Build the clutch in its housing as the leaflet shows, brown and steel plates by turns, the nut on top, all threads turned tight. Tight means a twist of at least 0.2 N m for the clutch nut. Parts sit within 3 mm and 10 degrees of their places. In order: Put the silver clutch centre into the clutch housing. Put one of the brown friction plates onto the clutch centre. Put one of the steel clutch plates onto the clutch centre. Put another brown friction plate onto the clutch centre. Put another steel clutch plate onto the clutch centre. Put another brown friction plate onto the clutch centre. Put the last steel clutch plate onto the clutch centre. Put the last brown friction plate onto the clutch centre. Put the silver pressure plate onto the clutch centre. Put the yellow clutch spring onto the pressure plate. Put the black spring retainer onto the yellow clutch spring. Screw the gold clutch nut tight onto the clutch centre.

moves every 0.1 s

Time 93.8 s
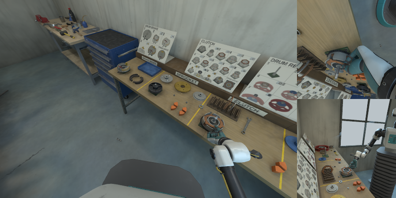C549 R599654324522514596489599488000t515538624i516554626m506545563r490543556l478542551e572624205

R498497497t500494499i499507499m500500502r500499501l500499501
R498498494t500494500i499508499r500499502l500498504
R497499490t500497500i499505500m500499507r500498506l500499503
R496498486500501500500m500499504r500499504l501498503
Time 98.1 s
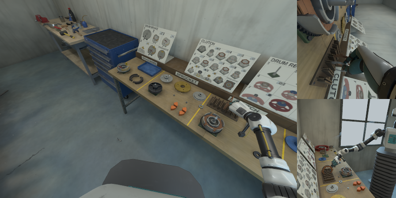C549 R639647358549558566429482568000t515538625i516554626m507543574r490541565l478539559e596610241

Rt500505500
Rt501504498i501494498
Rt501512495i502486495m500500498r500500498l501501498
Rt502519492i504479491m500500497r500500497
Rt502520492i504478490m500500497l501500497
Rm500500497r500500497l500500498
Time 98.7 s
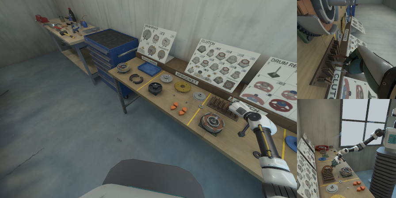C549 R639647358549558565429482568000t515540624i517551626m507544571r490541563l479539557e596610241

Rm500500497r500500497l500500498
Rm500500497r500500497l500500498
R497494497m500500497r500500497l501501498
R494489495
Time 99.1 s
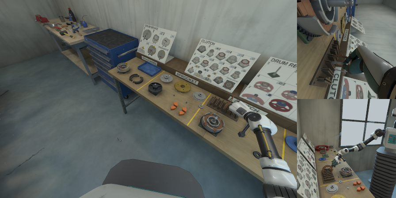C549 R639646357549558565429482569000t515540624i517551626m507544567r490541559l479540554e596610240

R491481491499500499500t503520492m500500497r500501497l500501498
R488473488497500497500
R485462489492499493500
R482456490488498489500m500501498r499501499l500501498
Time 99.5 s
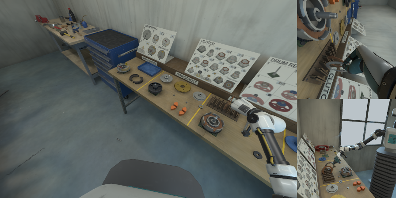C549 R634634353552559562428492569000t515540624i517551626m507544564r490541557l479541552e598608234

R476458490487495483500
R468467487487492479500
R460479484488489475500
R455488481490486474500
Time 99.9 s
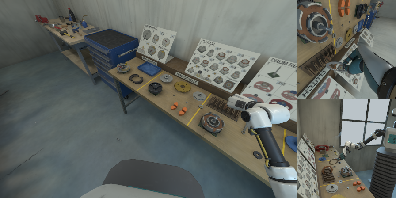C549 R621622347562552559423526558000t515541624i517551626m507545563r490542556l478542551e598609232

R455495480492484474500
R459499479492483474500
R467507480493482474500
R476513480494481474500
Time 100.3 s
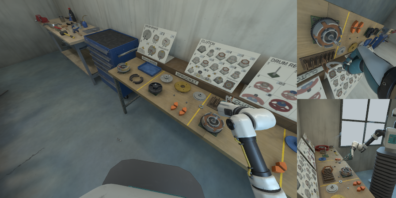C549 R607623340563535569427559536000t515541624i517551626m507545563r490542556l478542551e589617228

R482518480494480475500
R486519480495480476500
R487518480495480476500
R488519480495480475500
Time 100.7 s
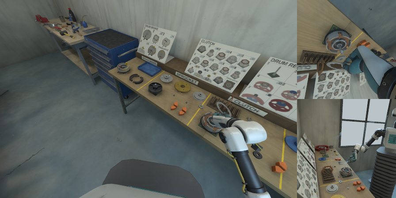C549 R601630332550521584446583512000t515540624i517551626m507545563r490542556l478542551e583620218

R490520482496480475500
R493523484496481476500
R497528486497482477500
R500530488499483478500
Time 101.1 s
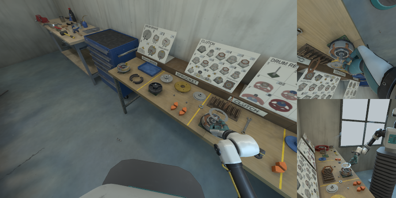C549 R598640326532511594476597497000t515540624i517551626m507545563r490542556l478542551e578621207

R501525492500486483500
R500516495500491489500
R499507498500496494500
hold
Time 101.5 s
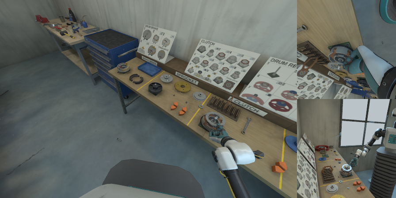C549 R598647324522507597490599495000t515540624i517551626m507545563r490542556l478542551e575621202

R499499501
hold
Rt505520492r500501500
hold
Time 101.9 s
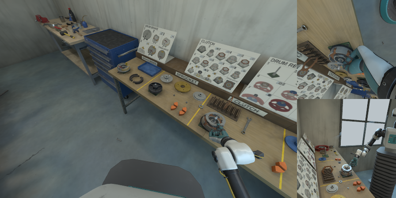C549 R598647324522507597490599495000t515540624i517551626m507545563r490543556l478542551e575621202

hold
R499499502
hold
R499499502
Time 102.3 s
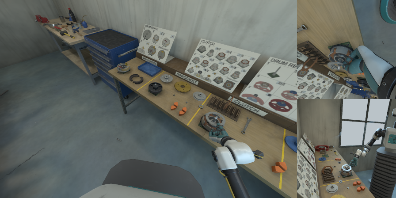C549 R598647324522507597490599495000t515540624i517551626m507545563r490543556l478542551e575622202

hold
hold
hold
R499499501499501501500
R498500502497503502500
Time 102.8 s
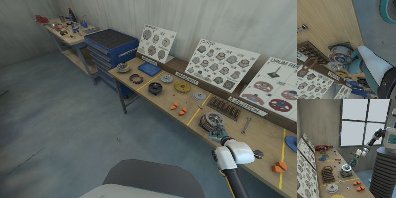C549 R598647324523508597490599494000t515540624i517551626m507545563r490543556l478542551e575622203

R498502502495505503500
R498504503494506503500
R498507502495504502500
R499508502
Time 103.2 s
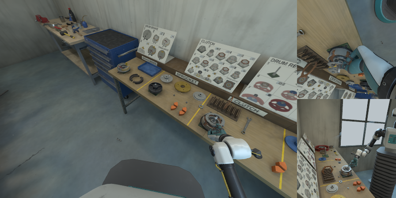C549 R598649325529515595485598488000t515540624i517551626m507545563r490543556l478542551e571625207

R499509500
R499508500
R499506500
R499504501
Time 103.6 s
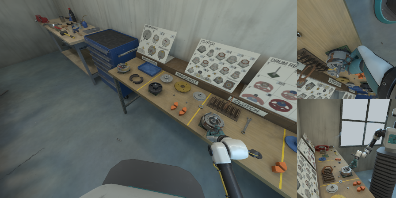C549 R598653325529516594485598488000t515540624i517551626m507545563r490543556l478542551e569626207

hold
hold
hold
R499498500t502510497i501489496
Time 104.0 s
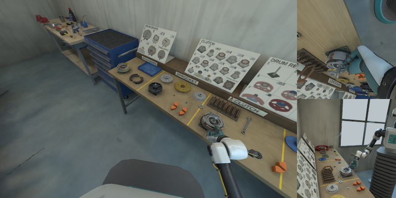C549 R598653325529516594485598488000t515540624i517551626m507545563r490543556l478542551e568626207

R499497500t500501500i500499500
R499496499t500498500i500502500
R498496498t500496500i500504500
R498497496t501493499i499513500m500499503r500499502l500499501
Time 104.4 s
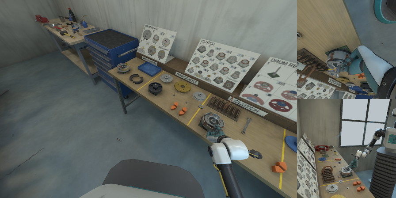C549 R598652324529516594485598488000t515536625i517553626m507545563r490543556l478542551e569626207

R498498495t500493499i498516500m500499506r500500504l500498505
R497499491t500497500i498511499m500500506r500499504l500499504
R496499487i499505498m500500503r500497504l501498504
R495497485500501501500m500500502r500498504l501499504
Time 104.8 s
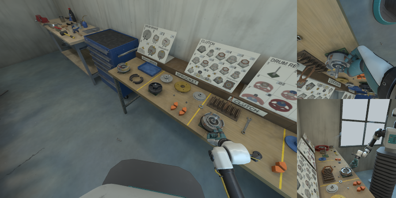C549 R597652320529516594485598488008t515532624i515565624m507544569r490540562l478539556e570624203

R495492487500504503500t500501500i499500499m500500502r500499505l501499504
R497483494500509508500i500497501
R500475502500514513500m500500502
R506470513500518518500i500497501m499500502
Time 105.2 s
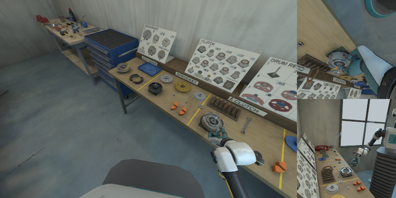C549 R598645318540520589470595491006t515532624i515563625m507544571r490540566l479539559e574622201

R512471522500519522500m499500502
R517472530500519524500m500500502
R520474533500519525500m500500502
R520475534501519525500
